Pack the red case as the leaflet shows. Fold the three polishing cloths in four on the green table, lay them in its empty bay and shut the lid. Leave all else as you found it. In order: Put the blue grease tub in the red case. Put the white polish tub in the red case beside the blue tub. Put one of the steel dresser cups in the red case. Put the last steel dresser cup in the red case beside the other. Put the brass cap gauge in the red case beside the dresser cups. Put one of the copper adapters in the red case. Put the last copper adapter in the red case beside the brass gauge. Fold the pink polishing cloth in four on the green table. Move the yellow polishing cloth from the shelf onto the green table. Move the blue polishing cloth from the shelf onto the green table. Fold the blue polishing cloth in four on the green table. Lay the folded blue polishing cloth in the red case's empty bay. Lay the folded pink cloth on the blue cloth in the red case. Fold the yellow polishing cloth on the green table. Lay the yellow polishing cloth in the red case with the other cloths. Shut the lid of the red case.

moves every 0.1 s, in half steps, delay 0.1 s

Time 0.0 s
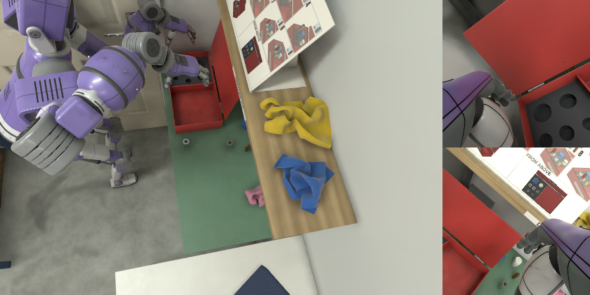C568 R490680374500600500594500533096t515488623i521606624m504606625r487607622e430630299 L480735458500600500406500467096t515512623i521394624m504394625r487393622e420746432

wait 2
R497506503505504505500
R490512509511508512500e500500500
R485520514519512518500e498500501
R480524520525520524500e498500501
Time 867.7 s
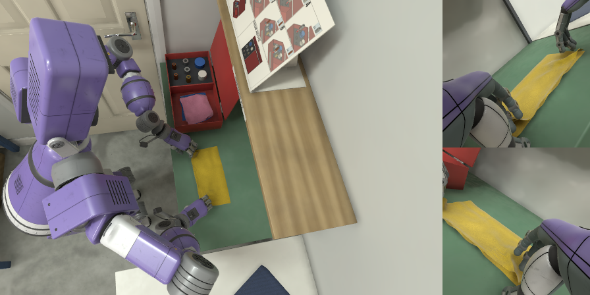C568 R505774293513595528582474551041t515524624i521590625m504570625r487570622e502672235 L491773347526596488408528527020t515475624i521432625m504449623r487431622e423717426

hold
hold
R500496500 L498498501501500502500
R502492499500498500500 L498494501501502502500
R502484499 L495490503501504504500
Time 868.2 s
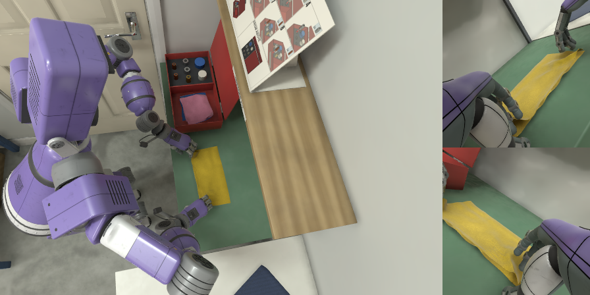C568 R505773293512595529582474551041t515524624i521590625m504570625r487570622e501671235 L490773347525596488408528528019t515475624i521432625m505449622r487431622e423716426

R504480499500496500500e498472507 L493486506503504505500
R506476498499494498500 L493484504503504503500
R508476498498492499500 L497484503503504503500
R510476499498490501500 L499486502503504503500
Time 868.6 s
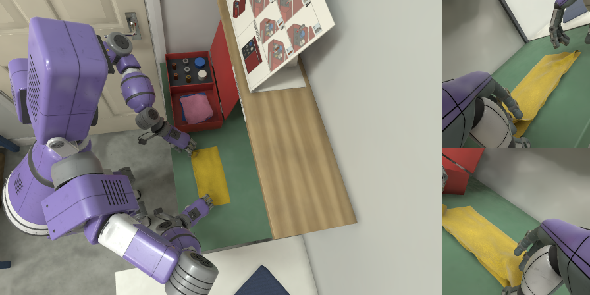C568 R506768293512595528579474555041t515524624i521590625m504570625r487570622e500665236 L489769348522597489408524531019t515475624i521432625m505449622r487431622e423712428

R510476499498490501500 L500486500502506501500
R512476499498490501500 L500488500502506501500
R512476499498488501500 L502488499502506499500
R514478498498488499500 L502488499502506499500
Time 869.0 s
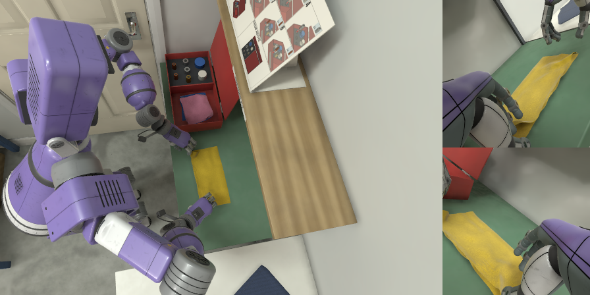C568 R509763293509596528574475562041t515524624i521590625m504570625r487570622e498656237 L489766348521597490410523536019t515475624i521432625m505449622r487431622e425709428

R514478498498488499500 L500488500502506501500
R514478498498490501500 L500488500
R514480498498490501500e480476489 L502490499502504499500
R510484499498492499500e480486480 L502492501502504499500
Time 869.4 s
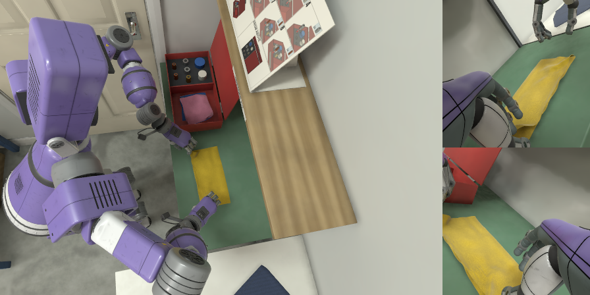C568 R512758292507596527569476568041t515524624i521590625m504570625r487570622e494650237 L489764348521597491411523539019t515475624i521432625m505449622r487431622e425707429

R506490500e485494481 L500496500
R502496499500498500500 L500498500500502500500
hold
hold
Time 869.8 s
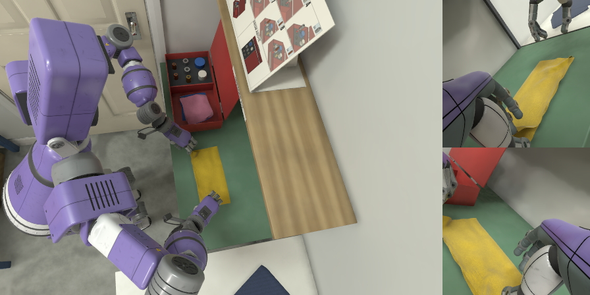C568 R512757292507596527568476569041t515524624i521590625m504570625r487570622e492649234 L489764348520597491411522541019t515475624i521432625m505449622r487431622e426706429

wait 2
R503498497
R511496493498498499500e487500483
R515496488e479506466
R521496484497498497500e471512454
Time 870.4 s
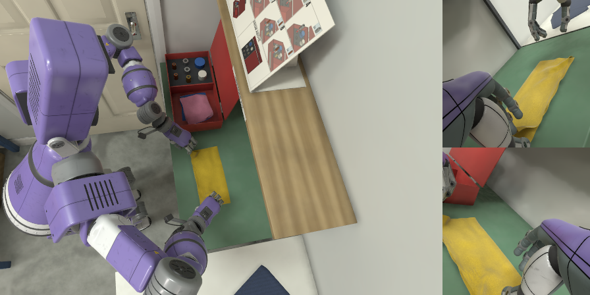C568 R515757290508596526567476570041t515524624i521590625m504570625r487570622e490650231 L489764348520597491411522541019t515475624i521432625m505449622r487431622e426706429

R524496481497496497500e466518447
R526496479498494499500e460526440
R524498481498492499500e457538437
R523502486496490499500e457552439
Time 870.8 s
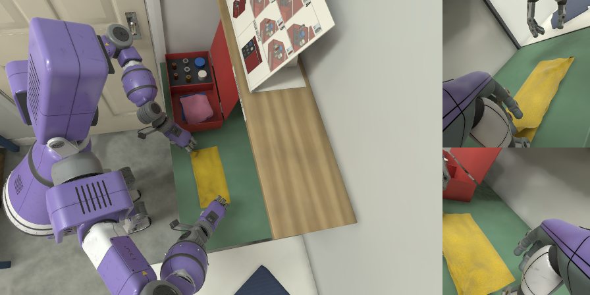C568 R520756286508597524563476574041t515524624i521590625m504570625r487570622e481656218 L489764348520597491411522541019t515475624i521432625m505449622r487431622e426706429

R523504492496488499500e461564444
R521506501498486501500
R515508511498482501500
R513510519498478501500
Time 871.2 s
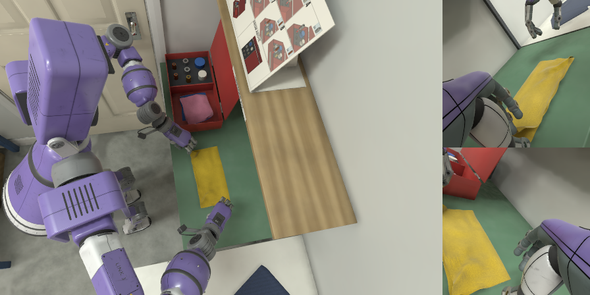C568 R524758287505597523554478582041t515524624i521590625m504570625r487570622e474671208 L489764348520597491411522541019t515475624i521432625m505449622r487431622e426706429

R512508530497474503500
R510506539497472503500
R507504542496472501500e515584511 Le500500500
R505500544496472499500e519570518
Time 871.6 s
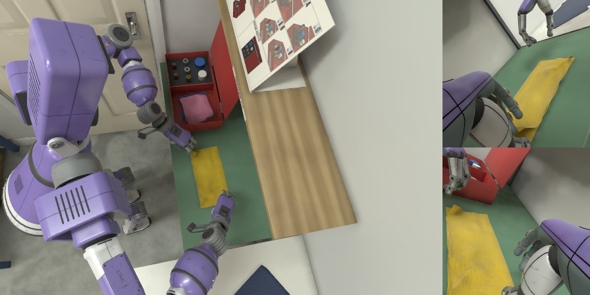C568 R525759295499598521535481592041t515524624i521590625m504570625r487570622e475690208 L489764348520597491411522541019t515475624i521432625m505449622r487431622e426706429

R506494546495472497500e528558528
R504494540495474497500e528542528
R505494534498478499500
R503494526498484499500
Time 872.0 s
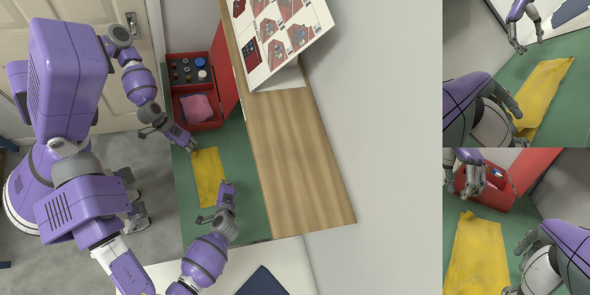C568 R526758303497598517518484597041t515524624i521590625m504570625r487570622e481701213 L489764348520597491411522540019t515475624i521432625m505449622r487431622e426706429

R501494518498490499500
hold
R501500502500498500500
hold
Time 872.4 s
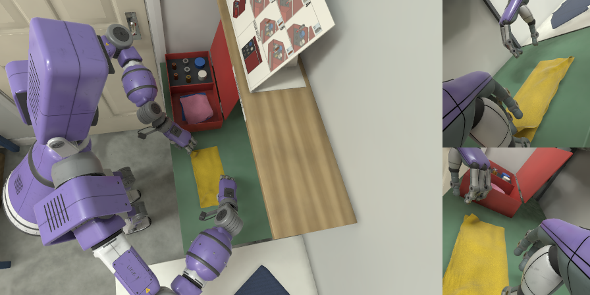C568 R527757305497599516514484598041t515524624i521590625m504570625r487570622e483703216 L489764348520597491411522541019t515475624i521432625m505449622r487431622e426706429

hold
R501500502t500493500i500488500m500507500r500508500 L503498497500504500500t500499500i500501500m499488502r500501500
R501502504499498498500t500487500i500493500m500513500r500513500 L506498492502508501500t500505500i500495500m500481503r500495500
R503504510498494499500t500483500i500502500m500517500r500517500 L512496484504514501500t500510500i500489500m500479502r500490500
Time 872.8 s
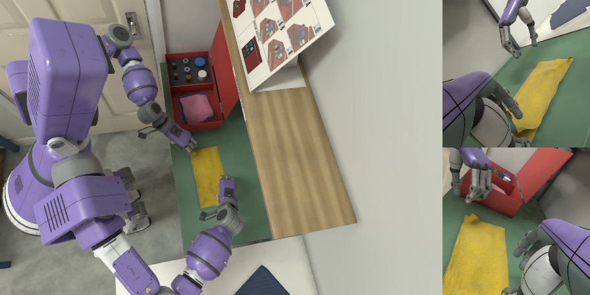C568 R527758305497599516514484598047t515517624i521582625m504577625r487578622e483704216 L490763347520598491412522543026t515475624i521431625m504439624r487430622e427705429

R502504514498492501500t500484500i500510500m500515500r500514500 L517494477506520500500t500515500i500485500m500481501r500487500e536472488
R502506516498492501500t500490500 L518494475506524500500t500517500i500483500m500481501r500485500e542466485
R502506516498492499500 L520494472506526500500t500514500i500487500m500482500r500486500e543464483
R502506516498492499500 L520492472506526500500m500489500e542464481
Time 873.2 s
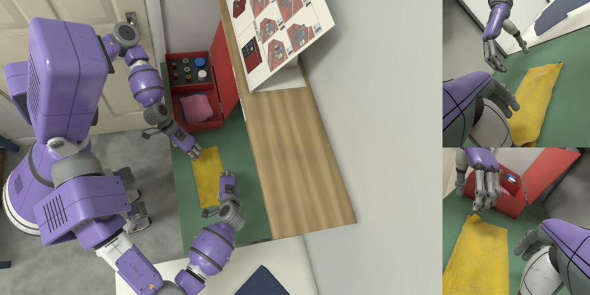C568 R527759309497599514507486599074t515502624i521591625m504592625r487591622e486707219 L494762342518598492421519558067t515495625i521411625m504413626r487412622e435698426

R504506515498492499500 L520490474506524500500e541464477
R502508516496492499500 L520494472506524500500e541458477
R503506518496490499500 L522494472506526498500
R503506518498490499500 L520496472506526500500
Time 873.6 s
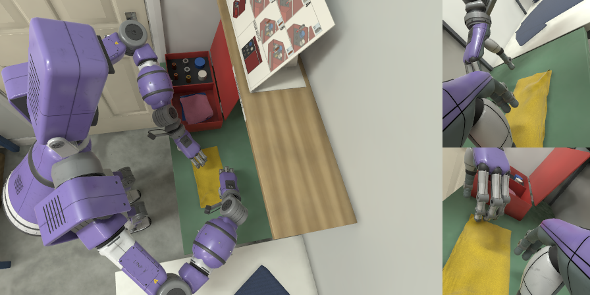C568 R528760312496599511501489599075t515502624i521591625m504592625r487592622e488710224 L498761336517598494434516573074t515498624i521409625m504409626r487408622e444690420

R501508518498492499500 L520498474506526500500
R497510519496492499500 L519504477508524500500
R496514524495490497500 L519510477508524500500
R494514526495488497500 L517516477508524500500
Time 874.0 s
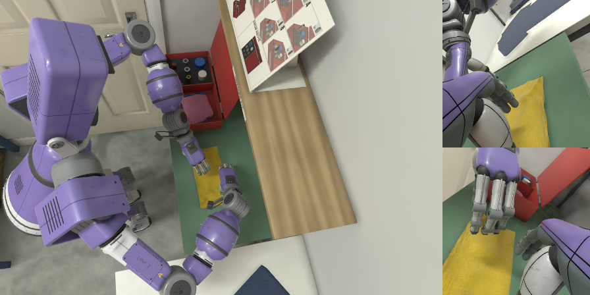C568 R528762316497600508494491599075t515502624i521591625m504592625r487592622e491714229 L502762330516599496449512585074t515498624i521409625m504409626r487408622e453680411

R492516525495488497500 L517518477509526502500
R491516523495490497500 L517518477507526502500
R492514525495490497500 L519516477506524500500
R492516525495490497500 L517518479508522498500
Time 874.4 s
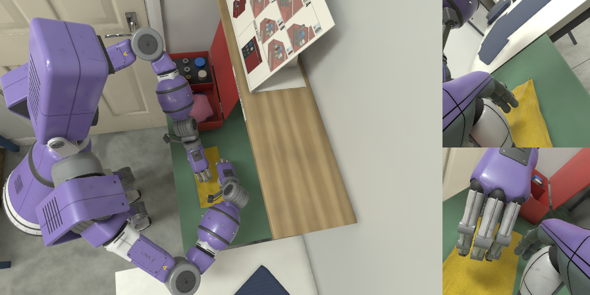C568 R526766322498600504485495599075t515502624i521591625m504592625r487592622e494717234 L506766325515599499466506594074t515498624i521409625m504409626r487408622e463666391

R493518522495490497500 L516518481508520500500
R494520518497492497500 L511522487506518500500e517490431
R497522511499494498500 L508524490504512501500e511516472
R497524505 L503526495
